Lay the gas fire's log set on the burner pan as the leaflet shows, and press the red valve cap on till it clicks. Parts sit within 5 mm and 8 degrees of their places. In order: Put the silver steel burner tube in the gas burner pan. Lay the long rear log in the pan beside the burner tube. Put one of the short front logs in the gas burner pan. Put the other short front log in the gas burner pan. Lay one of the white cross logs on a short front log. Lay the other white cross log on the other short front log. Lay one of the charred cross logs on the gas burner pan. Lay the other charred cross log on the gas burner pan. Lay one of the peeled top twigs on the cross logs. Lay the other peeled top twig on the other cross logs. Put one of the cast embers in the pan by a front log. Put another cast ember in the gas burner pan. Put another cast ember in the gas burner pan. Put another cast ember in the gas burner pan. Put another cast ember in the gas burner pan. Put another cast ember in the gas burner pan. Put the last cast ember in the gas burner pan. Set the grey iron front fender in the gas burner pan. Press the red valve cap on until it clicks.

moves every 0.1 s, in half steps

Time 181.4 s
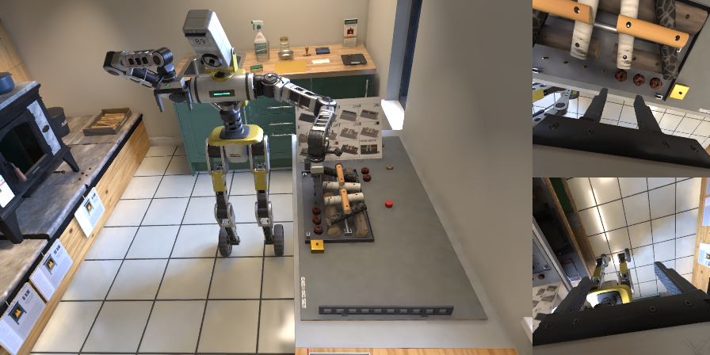C537 R394656581500600500400500504110e332614616 L532722524500600500496500400047e549673594

L526504519
L550508539
L569512555
L586514570
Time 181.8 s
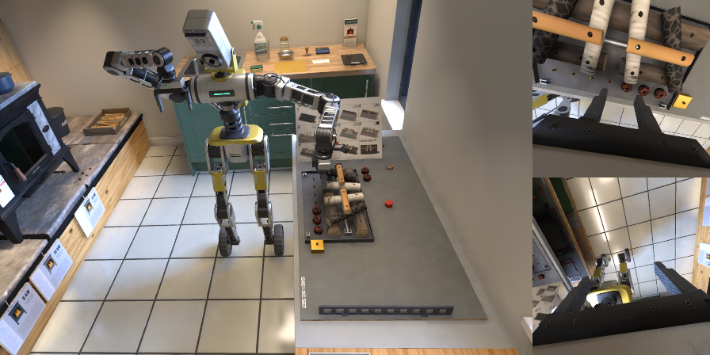C537 R394656581500600500400500504110e332614616 L542723532500600500496500400047e555673602

L593516575500500500503
L596516577
L596516577
L596516577
